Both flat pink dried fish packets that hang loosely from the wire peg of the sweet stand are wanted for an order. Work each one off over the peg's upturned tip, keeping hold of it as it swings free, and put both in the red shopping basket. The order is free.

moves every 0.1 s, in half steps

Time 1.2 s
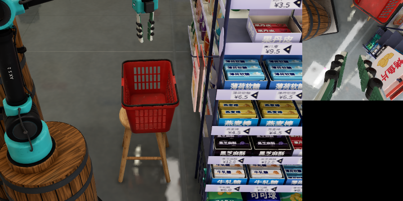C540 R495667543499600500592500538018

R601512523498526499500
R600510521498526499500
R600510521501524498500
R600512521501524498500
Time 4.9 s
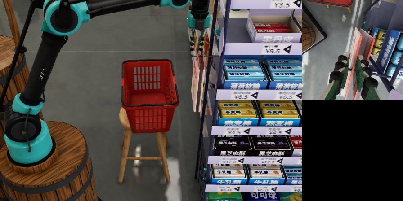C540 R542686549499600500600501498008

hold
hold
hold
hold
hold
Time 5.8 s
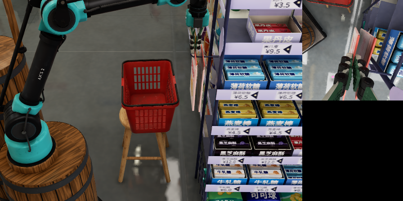C540 R540684549501600500600499498002

R479488500
R480486502
R483488501
R479486500
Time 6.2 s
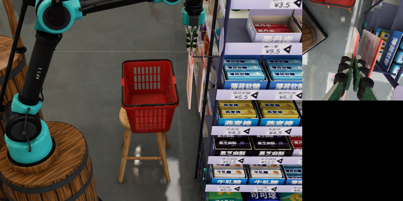C540 R537682549501600500600499498002

R470488498
R462488499
R463490500
R467492501
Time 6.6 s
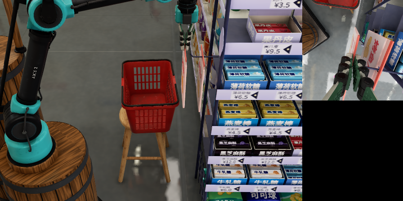C540 R530680549501600500600499498002

R482494500
hold
hold
hold
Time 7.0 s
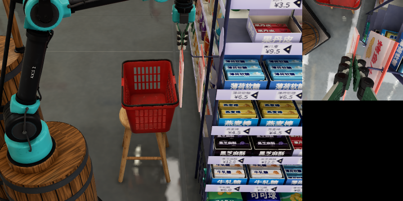C540 R528680549500600500600500498002

R496496499
R495500503500498500500
R491504511501492498500
R485512524504486495500
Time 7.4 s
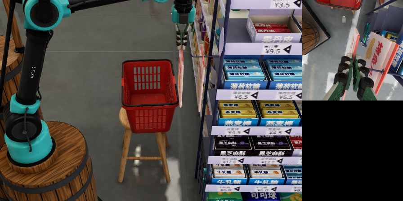C540 R527681550501600500600499501002

R479520537506478492500
R474524546509472492500
R472528549511468491500
R470530554511466491500
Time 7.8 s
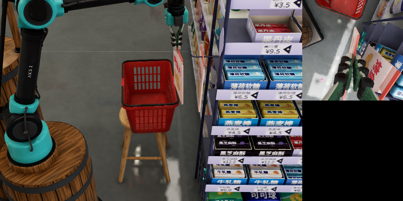C540 R523687560506600507598493520002

R471530556511466491500
R471530556511466491500
R469530555511466491500
R469530555511466491500
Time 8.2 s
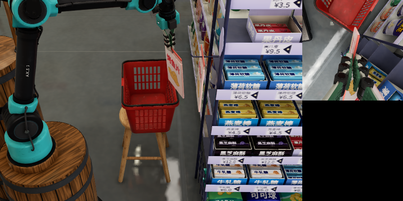C540 R517694572510598516588483544002

R469530555512466492500
R469532555512466492500
R470532554512466489500
R470530554512464489500
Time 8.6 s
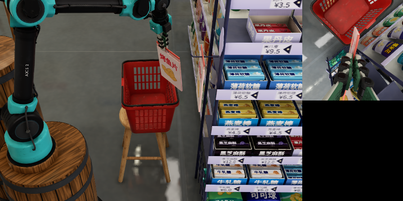C540 R510702584512595527573473563002

R469530555511464491500
R469530555511466491500
R469530555511466491500
R469530555511466491500
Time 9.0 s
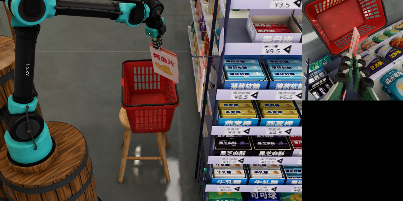C540 R504709596510592537552463577002

R469530555511466491500
R469530555511466491500
R470530554511466491500
R469532555511466491500
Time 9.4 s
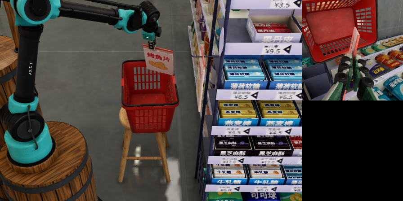C540 R498717609506588546527454584002

R468530554512466492500
R470528551511468493500
R474526546509470492500
R479520537506476492500
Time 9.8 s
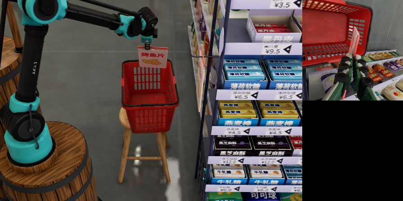C540 R492724620499584554504446584002

R484512526504484495500
R488506514504490498500
hold
R498498499
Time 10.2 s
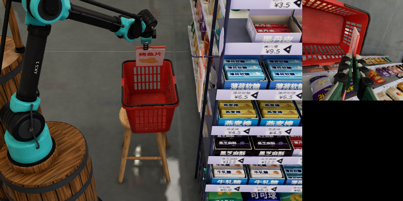C540 R490726624496583556495444583002

hold
hold
hold
R499510502
R497526503503500500500
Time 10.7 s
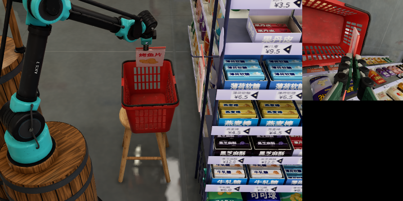C540 R490728624496583556495444583002

R499548504506500500500
R498566506506500500500
R498580509506500500500
R499590510507500501500
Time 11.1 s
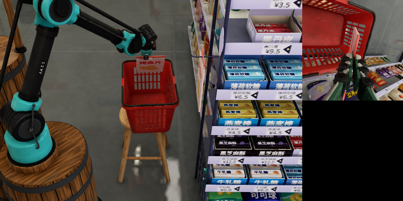C540 R490744626497580560495440580002

R498594509507500501500
R498596509507500501500
R498594509507498501500
R498594509507498501500
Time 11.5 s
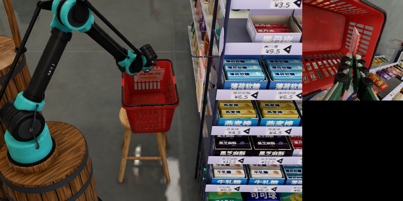C540 R490763628496576565495435576002

R498596509507500501500
R499596510507500498500
R499592510506500500500
R498584509504500501500
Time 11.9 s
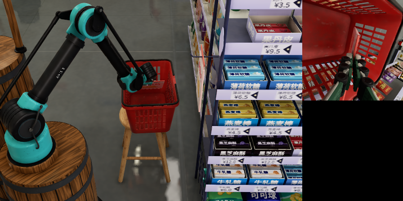C540 R490787631496572570496430572002

R498572509504500501500
R498558509
R498542506
R499526504498500499512
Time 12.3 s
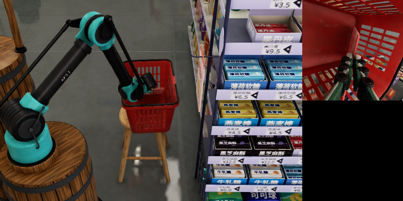C540 R490799632496571571496429570002

R499512502
hold
hold
hold
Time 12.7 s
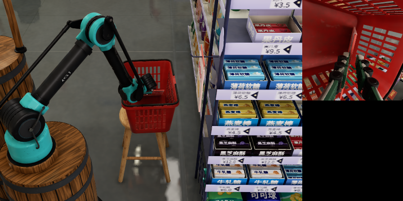C540 R490800633496571571495429571018

hold
R497498500500500500503
R498508499497500500500
R500518494492500501507
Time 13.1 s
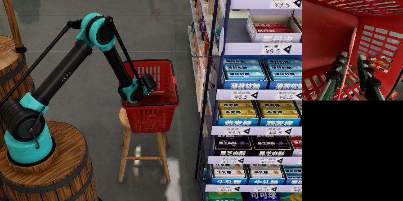C540 R490802632496572569496431572023

R501534490484500500500
R500546487479500498511
R500558484476500498500
R501566480473500498512
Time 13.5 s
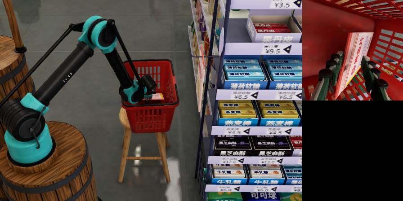C540 R490813629497582557495443582039

R501566480473500498500
R499562483476500498508
R499556486477500499500
R501550490479500498504
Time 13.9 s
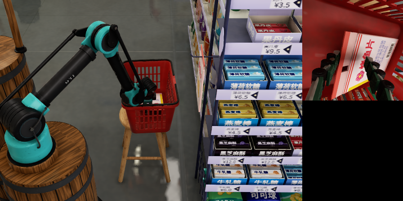C540 R490827626498591542495458591052

R500538494484500497500
R498524496490500499500
R500510497494500500500
hold
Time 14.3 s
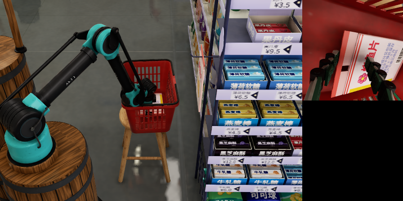C540 R491832625498593536494464593055

hold
hold
hold
R500498500
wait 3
R500482497498500499500
R500464494497500500497
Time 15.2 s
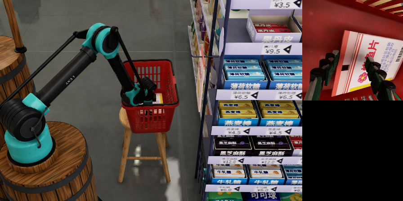C540 R491831625498594535494465593054

R499440489496500499500
R500420484496500499496
R498402480493500499500
R498394480493500499500
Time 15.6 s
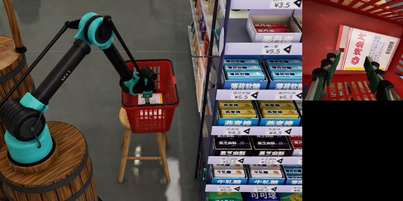C540 R491812621498595530494470595050

R500392479493500499500
R501392477493502499496
R502392473492506501500
R505394470492510501500
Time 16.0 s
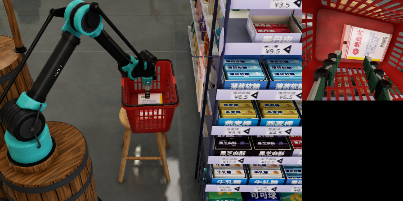C540 R491789616499597524497476597046

R509396468494514500500
R510396467496516502496
R514396462496520502500
R516398459493524502500
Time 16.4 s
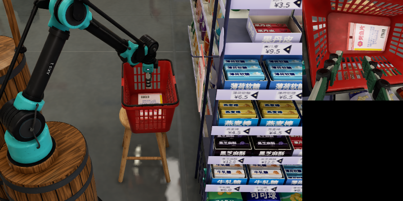C540 R494767608500598521511480597042

R519400456495528503500
R520402454496532502496
R523406451496534502500
R523410451495536503500
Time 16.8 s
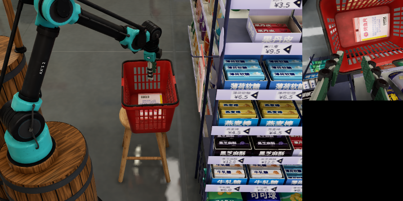C540 R498748599502599517530483594038

R524412450496536505500
R524412450497536503497
R524412450496538502500
R524414450496538502500
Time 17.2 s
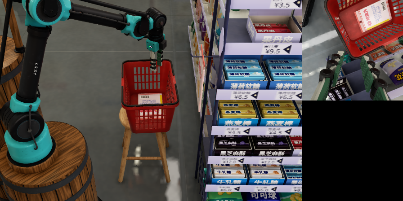C540 R504730589503599513555487582035

R524414453496538502500
R526414451496536502496
R524412450496536505500
R524412450496538505500
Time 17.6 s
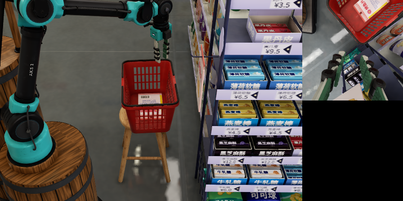C540 R510709576503600509578492562031

R526414451496538502500
R526414451496536502497
R527414449496536502500
R534418450495538503500
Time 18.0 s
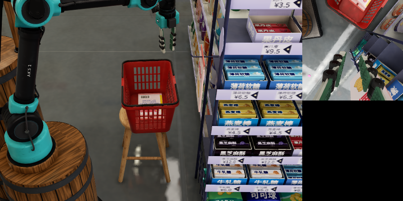C540 R515690566503600505592495539028

R548426452495538503500
R563436453496536502500
R577450455497534503500
R589464460497532503497
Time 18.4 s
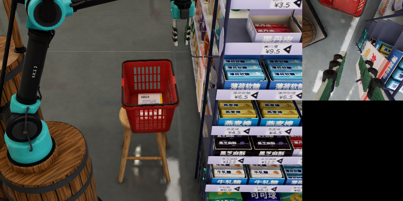C540 R528679557501600502599498516028

R591482467496526502500
R582494475497520500500
R561498483498514499500
R539498488498510499500
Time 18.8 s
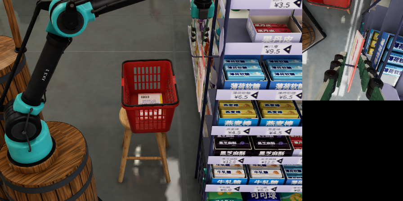C540 R546677551500600500600500500025

R517498496
hold
hold
hold
hold
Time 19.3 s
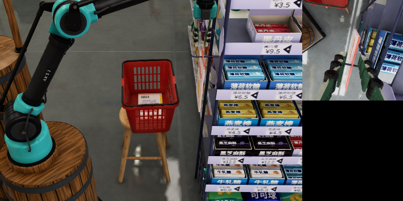C540 R547677551500600500600500499025

hold
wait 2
R495508493
R498518487
R498524487
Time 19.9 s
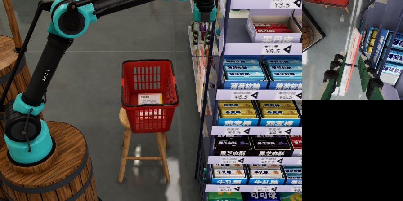C540 R547680549500600500600500499025

R498526493
R498526496
R498520499
R497510500
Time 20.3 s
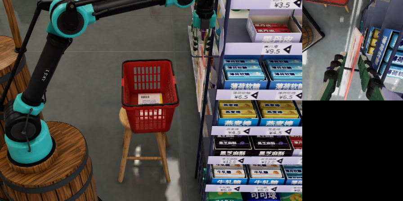C540 R547686549500600500600500499025

hold
hold
R498496499500500500474
hold
hold
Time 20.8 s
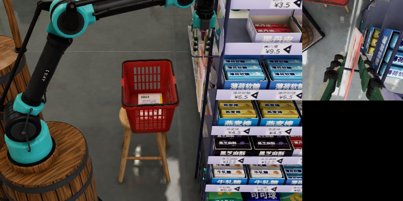C540 R547686549500600500600500499025

hold
hold
hold
hold
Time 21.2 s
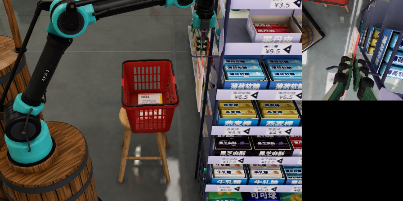C540 R547686549500600500600500499002

hold
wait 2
R492490501
R486484498500502500500
R477486499
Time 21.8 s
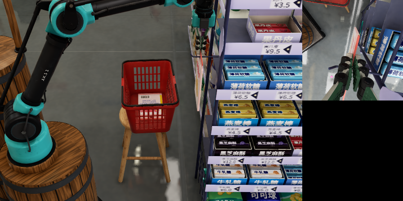C540 R546684549500600500600500498002

R470492501
R466494500
R469492500
R473490501
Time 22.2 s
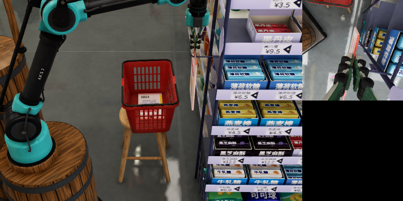C540 R540683549500600500600500498002

R479488500
R480486499
R479486500
R470486501
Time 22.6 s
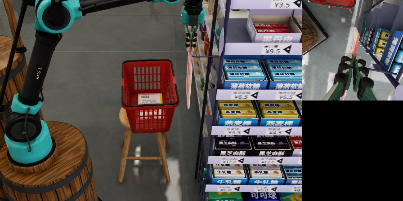C540 R536681549500600500600500498002

R460488501
R459490499
R466490500
R480494499
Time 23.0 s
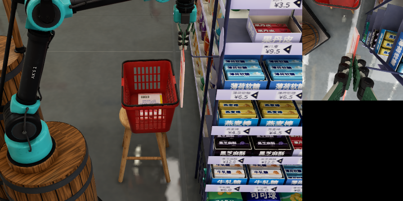C540 R529680549500600500600500498002

hold
R497496500
hold
R497498500500498500500
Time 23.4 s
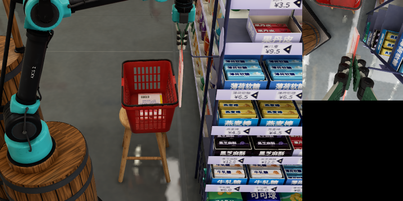C540 R528680549500600500600500498002

R494502508501494498500
R489506517503490497500
R483514530505482494500
R478522542508474491500
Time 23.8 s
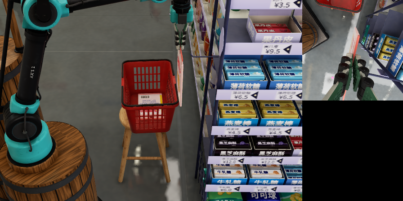C540 R526682553502600502600498506002

R473526548511470491500
R470528554511468491500
R469530555511466491500
R470530554511464491500
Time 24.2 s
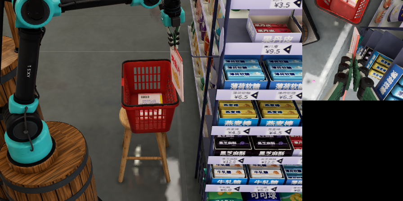C540 R520689564508599510595489529002

R470530554511466491500
R469528555511466491500
R469528555511466491500
R470530554511466491500
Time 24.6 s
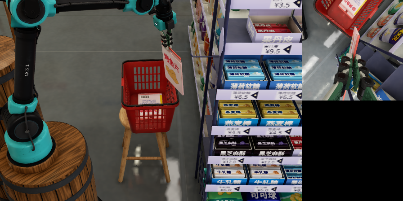C540 R514696576511597520583480552002

R469530555512466492500
R469528555512466492500
R469528555511464491500
R470530554511464491500
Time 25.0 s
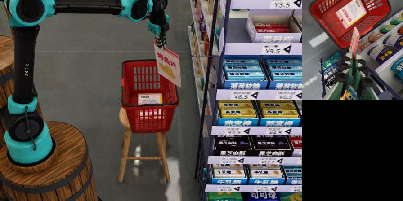C540 R508703589511594531565470569002

R470530554511466491500
R469530555512466489500
R469528555512466489500
R469528555511466491500
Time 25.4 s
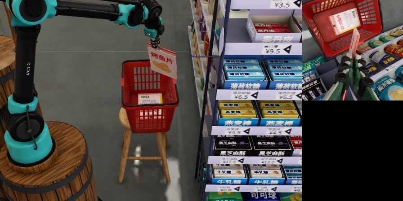C540 R502711601509591541543459581002

R470530554511466491500
R469530555511466491500
R468528554511466491500
R469528552511466491500
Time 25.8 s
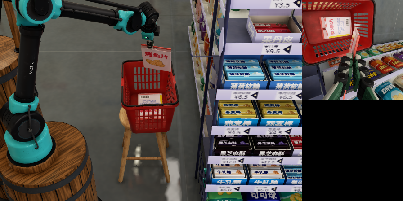C540 R496718613504587549518451585002

R472526549509468492500
R475524542508472494500
R483516530507480495500
R487508518505488497500
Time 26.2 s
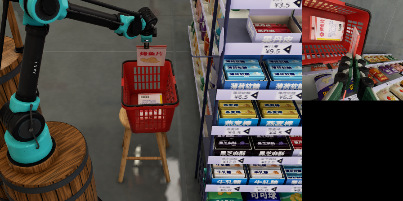C540 R491724622498584555498445584002

R492502509
R496498502500498500500
R498498499500498500500
hold
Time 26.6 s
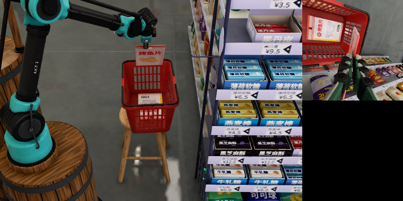C540 R490724624496583555495444583002

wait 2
R497496500
R497504500
R499516502501500498500
R499536504504500498500
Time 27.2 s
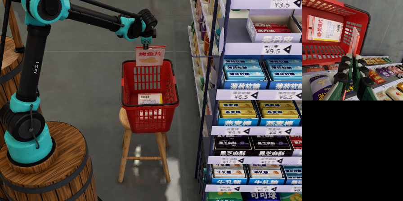C540 R490726624497583556495444583002

R498556506506500500500
R498574509507500501500
R499586510507500501500
R498592512507500501500
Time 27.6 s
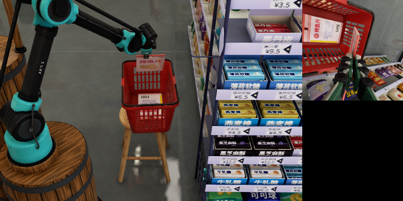C540 R490740626497580560495440580002

R497594510507500501500
R497594510507500501500
R499594510507500501500
R499594510507500501500
